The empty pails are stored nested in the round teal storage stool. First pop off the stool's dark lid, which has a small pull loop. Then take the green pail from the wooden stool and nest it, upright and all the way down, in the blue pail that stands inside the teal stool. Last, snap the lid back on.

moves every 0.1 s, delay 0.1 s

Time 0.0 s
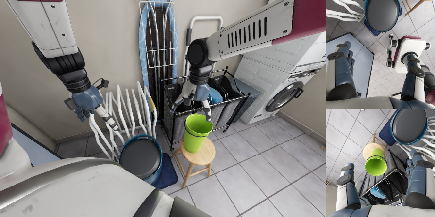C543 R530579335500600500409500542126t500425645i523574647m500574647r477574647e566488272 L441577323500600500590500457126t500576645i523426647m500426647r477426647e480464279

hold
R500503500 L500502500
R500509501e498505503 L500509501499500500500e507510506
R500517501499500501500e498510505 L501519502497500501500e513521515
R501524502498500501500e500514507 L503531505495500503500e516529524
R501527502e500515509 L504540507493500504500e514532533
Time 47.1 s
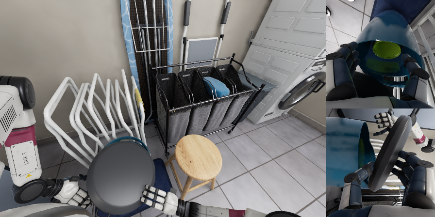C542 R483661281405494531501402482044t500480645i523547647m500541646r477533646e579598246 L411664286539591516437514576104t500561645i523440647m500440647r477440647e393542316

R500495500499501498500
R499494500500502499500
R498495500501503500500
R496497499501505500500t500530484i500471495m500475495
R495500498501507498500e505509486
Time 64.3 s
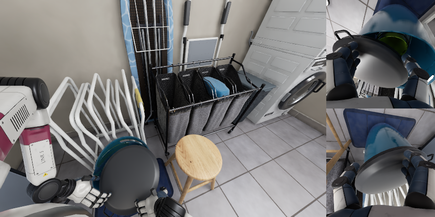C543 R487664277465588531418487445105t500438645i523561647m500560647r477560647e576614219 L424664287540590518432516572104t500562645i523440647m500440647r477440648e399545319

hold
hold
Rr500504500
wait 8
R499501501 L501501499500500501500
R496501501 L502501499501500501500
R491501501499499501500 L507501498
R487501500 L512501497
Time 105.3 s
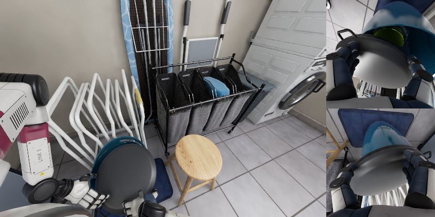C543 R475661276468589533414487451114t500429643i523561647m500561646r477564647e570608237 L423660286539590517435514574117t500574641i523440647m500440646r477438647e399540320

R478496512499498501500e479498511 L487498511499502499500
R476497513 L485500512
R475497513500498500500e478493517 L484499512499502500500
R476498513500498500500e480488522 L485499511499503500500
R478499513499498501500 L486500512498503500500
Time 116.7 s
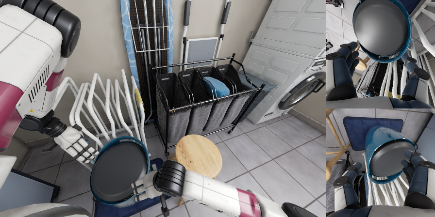C543 R486640286463592515416474453095t500444646i523561647m500557647r477564647e582593249 L413622317536593499435526572104t500562645i523440647m500440647r477438647e441505325

hold
hold
hold
hold
hold
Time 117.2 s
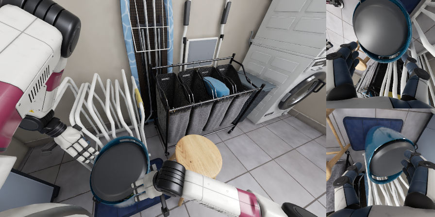C543 R486640286463592515416474453095t500444646i523561647m500557647r477564647e582593249 L413622317536593499435526572104t500562645i523440647m500440646r477438647e441505325

done
